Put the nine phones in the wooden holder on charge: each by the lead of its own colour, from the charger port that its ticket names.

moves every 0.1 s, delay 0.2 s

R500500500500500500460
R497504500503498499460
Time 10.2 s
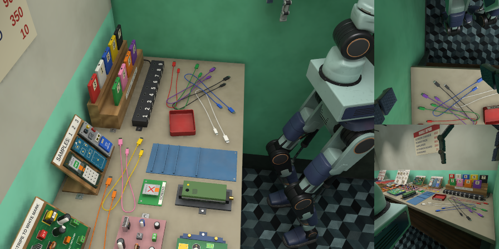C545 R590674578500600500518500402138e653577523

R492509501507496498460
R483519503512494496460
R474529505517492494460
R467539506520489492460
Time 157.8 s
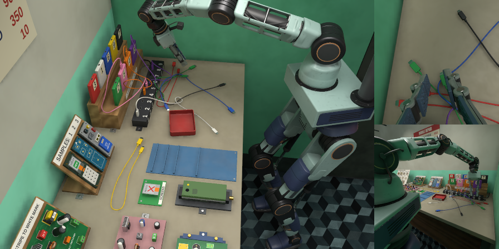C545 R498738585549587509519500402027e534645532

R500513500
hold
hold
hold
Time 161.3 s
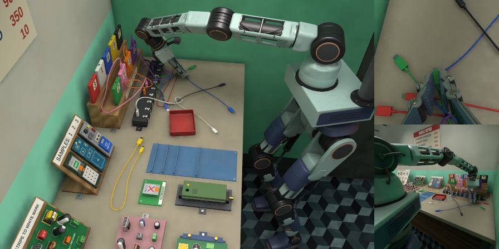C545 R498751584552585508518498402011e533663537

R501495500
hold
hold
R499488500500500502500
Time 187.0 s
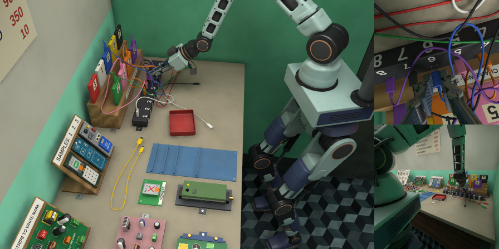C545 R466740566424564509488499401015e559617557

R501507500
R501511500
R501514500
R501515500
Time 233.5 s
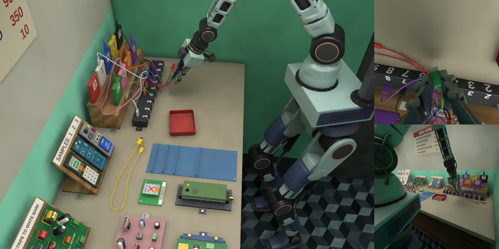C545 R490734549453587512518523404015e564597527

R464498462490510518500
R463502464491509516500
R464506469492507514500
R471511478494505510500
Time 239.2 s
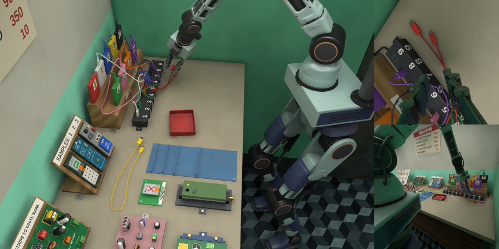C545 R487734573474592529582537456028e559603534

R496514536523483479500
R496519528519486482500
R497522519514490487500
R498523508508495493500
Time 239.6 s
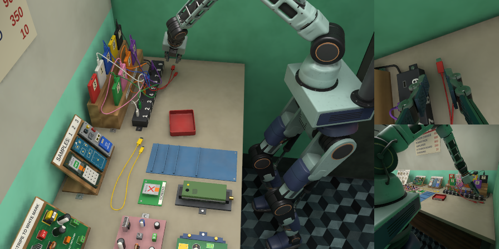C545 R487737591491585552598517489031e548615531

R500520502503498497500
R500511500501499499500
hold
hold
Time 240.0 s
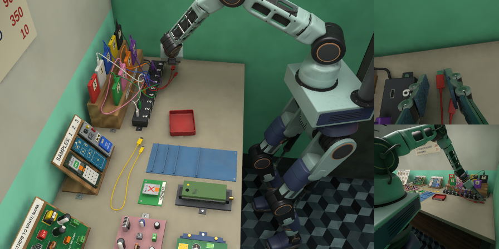C545 R486747598498576564600500503031e540627528

hold
R500505501499502500494
R501510502499503500500
R501512502
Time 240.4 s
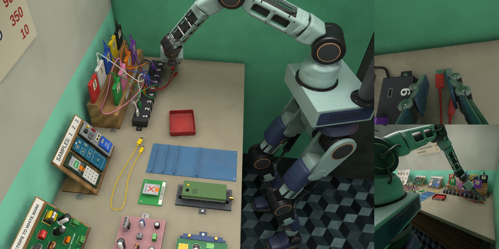C545 R486748598498576565600500504031e539628528

R500512500
R500508500
R500505500
R500502500
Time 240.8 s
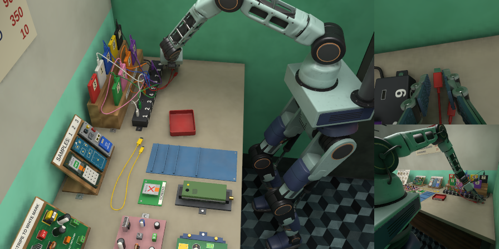C545 R487753599499577564600500501025e538632529

hold
R500502500500500500490
R500502500500500500490
R500502500500500500490
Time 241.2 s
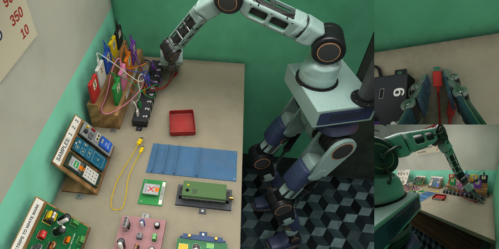C545 R487753599499577564600500501025e538633529

R499502500499500500483
hold
hold
R500501500
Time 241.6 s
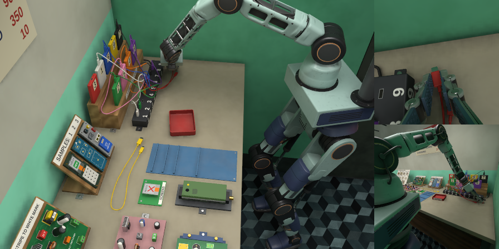C545 R487754599500577564600500501016e537633529

R500496500
R500489500
R500481500
R500479500
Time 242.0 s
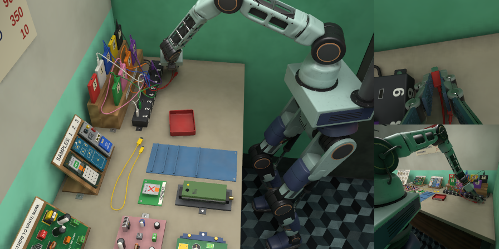C545 R487753599499577564600500501015e538632529

R500486500
hold
hold
R500500500
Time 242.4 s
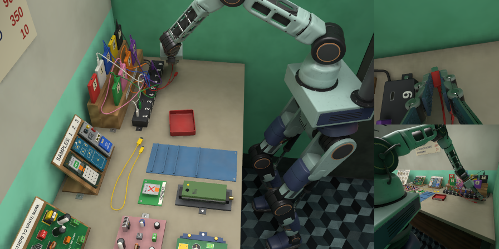C545 R487746598499577564600500501015e540627529

hold
hold
R503492494498503505500
R506484484495506510500
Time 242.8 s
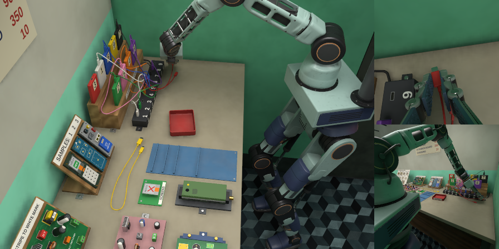C545 R487746598499577564600500501015e540627529

R506481469489512517500
R504485458483519523500
R501489451479523526500
R500491449477524525500
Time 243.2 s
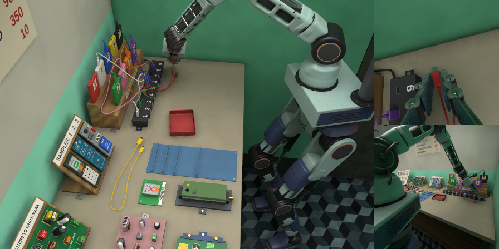C545 R488740592493581558599515491015e545617527

R499493449475525525500
R498494452475525525500
R495496451474525525500
R492497450475525524500
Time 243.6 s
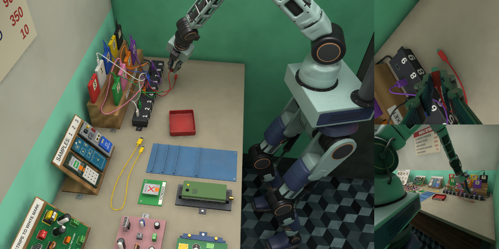C545 R489736573479590539581538456015e555604525

R489498449476524523500
R485498450479522522500
R481499451480521522500
R478500454481519521500
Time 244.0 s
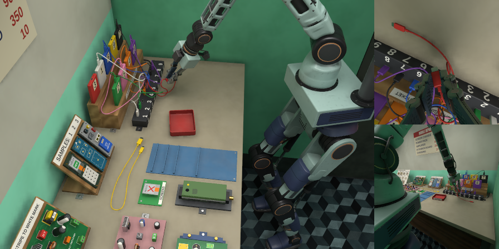C545 R485734549453587516536536414015e560599520

R476502462482517519500
R474503472484514517500
R472505490488509513500
R472507507491506508500
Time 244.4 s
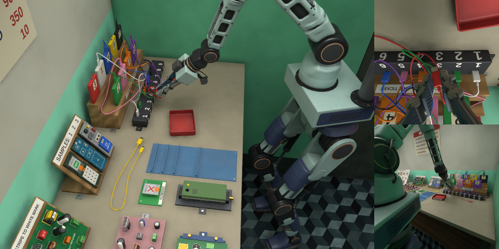C545 R476734530432572511500515401015e555603510

R477507516495503504500
R484505516
R492503510
R498501504500500500500
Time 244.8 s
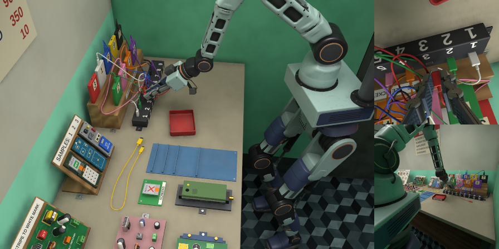C545 R465737531424564510488501401015e548610514

hold
hold
hold
hold
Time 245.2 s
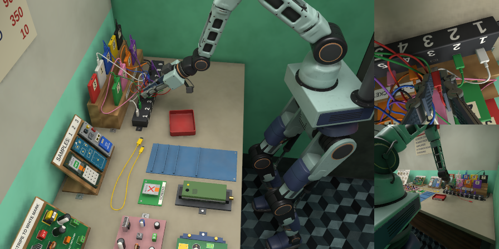C545 R463737533423564509488501401015e548612517

hold
hold
hold
hold
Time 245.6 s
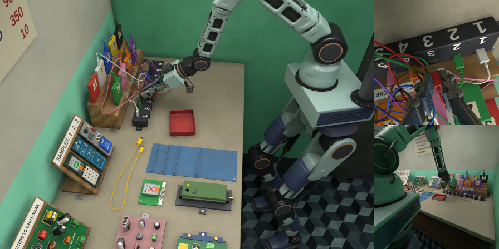C545 R463737533423564510488501401015e548612517

hold
hold
hold
hold
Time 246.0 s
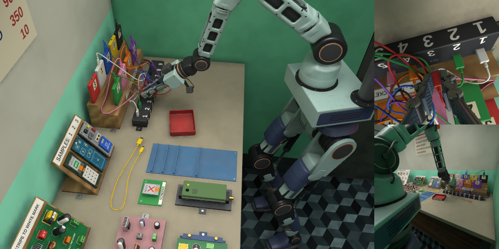C545 R463737533423564510488501401015e548612517

hold
hold
hold
hold
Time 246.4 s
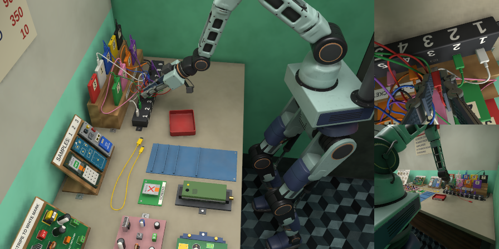C545 R463737533423564510488501401015e548612517

hold
hold
R498504500498500500500
R498508500496500499500
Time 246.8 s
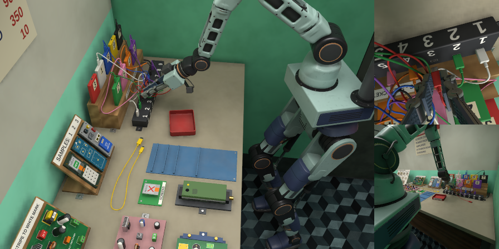C545 R463737533423564510488501401015e548612517

R499508500
R500505500
R500504499
R500505500
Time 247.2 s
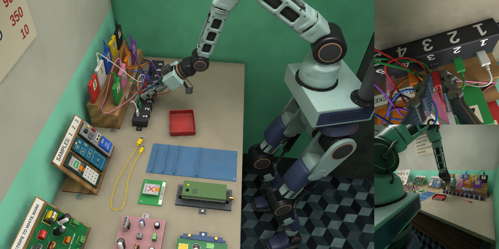C545 R462740533424565507488497401015e547613519

R500506500
R500507500
R500509500
R500512500
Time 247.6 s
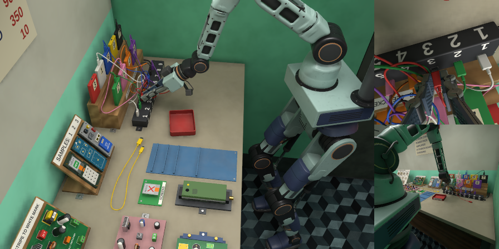C545 R462742533424564507488497401015e546615519

R500514500
R501514500
R501514500
R501515500
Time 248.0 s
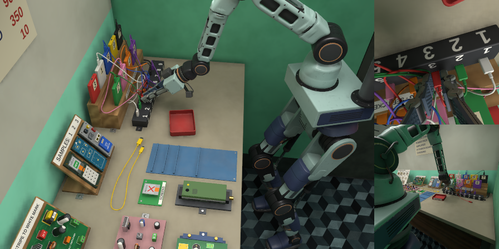C545 R462743533423563507488497401015e544617519

hold
hold
R501511500
R501506500
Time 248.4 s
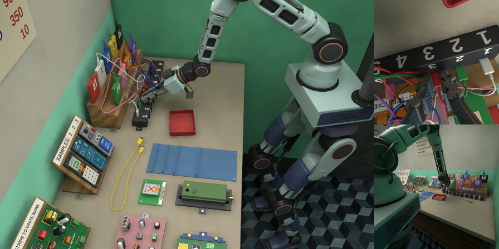C545 R462744533422562508488498401015e543618519

R500503500
R500500500
R500499500
R500498500
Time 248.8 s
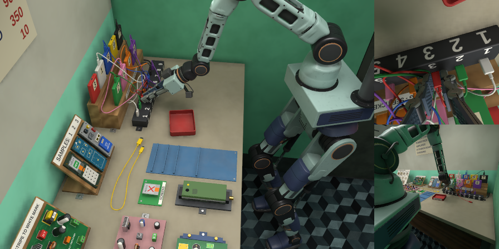C545 R462744533423563508488498401015e544617519

hold
hold
R501498500500500500510
hold
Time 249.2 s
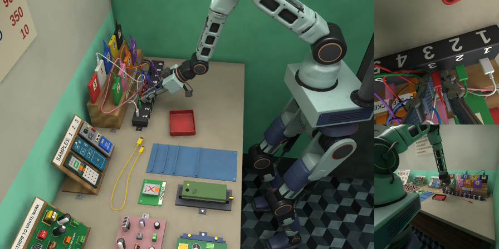C545 R462743533424565507488497401015e545616519

hold
R500501500
R504497500
R512488500501500500500
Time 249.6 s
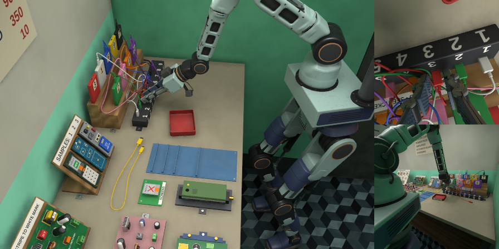C545 R462743533424565507488498401025e545615519

R518481502504498497500
R522479504508495492500
R522484511512491487500
R520491519516487481500
